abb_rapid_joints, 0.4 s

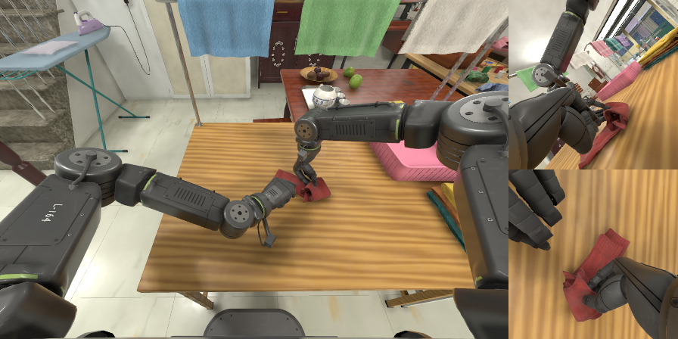R joints 102 28 -123 84 104 -73 1, 500 -187 827, -46 -54 -70, 46 52 -72, 7, tips 13 28 105, 18 48 106, 4 47 105, -11 41 103, -23 43 92. L joints 79 24 -114 121 157 51 -76, 434 -110 853, 41 -49 -77, -50 58 -64, 0, tips 17 -37 68, 15 -41 105, 5 -37 62, -9 -34 56, -19 -32 50. Torso joints 637. Base. Head 0 48. Camera 133 -1 1305, 67 0 -75, 0 -100 0
T_ROB_R: MoveAbsJ [101.7,28.5,-122.6,84.3,103.6,-73.4,1.0], vmax, fine, tool0;
T_ROB_R: g_MoveTo 6.6;
T_ROB_R: Set_thumb [12.9,27.9,104.7];
T_ROB_R: Set_index [17.5,47.6,105.9];
T_ROB_R: Set_middle [3.8,46.8,105.1];
T_ROB_R: Set_ring [-10.5,41.1,102.6];
T_ROB_R: Set_little [-22.9,42.6,92.1];
T_ROB_L: MoveAbsJ [79.5,24.3,-114.4,120.8,157.5,51.2,-75.9], vmax, fine, tool0;
T_ROB_L: g_MoveTo 0.0;
T_ROB_L: Set_thumb [17.4,-37.5,67.5];
T_ROB_L: Set_index [14.6,-40.6,104.8];
T_ROB_L: Set_middle [4.7,-36.9,62.5];
T_ROB_L: Set_ring [-8.6,-33.9,55.9];
T_ROB_L: Set_little [-18.7,-32.3,49.9];
Set_torso [637.1];
Set_base [0.0,0.0,0.0];
Set_head [0.0,48.1];

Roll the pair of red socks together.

T_ROB_R: MoveAbsJ [100.6,20.2,-125.3,75.9,107.3,-76.3,-5.2], vmax, fine, tool0;
T_ROB_R: g_MoveTo 3.0;
T_ROB_R: Set_thumb [12.7,30.4,104.1];
T_ROB_R: Set_index [17.5,45.8,104.9];
T_ROB_R: Set_middle [3.8,45.8,104.7];
T_ROB_R: Set_ring [-10.4,41.5,102.4];
T_ROB_R: Set_little [-22.9,43.3,92.1];
T_ROB_L: MoveAbsJ [79.1,23.9,-114.3,120.8,157.9,52.7,-76.1], vmax, fine, tool0;
T_ROB_L: Set_thumb [17.3,-37.4,67.5];
T_ROB_L: Set_index [14.6,-40.6,105.0];
T_ROB_L: Set_middle [4.8,-36.6,63.0];
T_ROB_L: Set_ring [-8.7,-33.1,56.3];
T_ROB_L: Set_little [-18.6,-32.3,49.8];
Set_base [0.2,0.2,0.0];
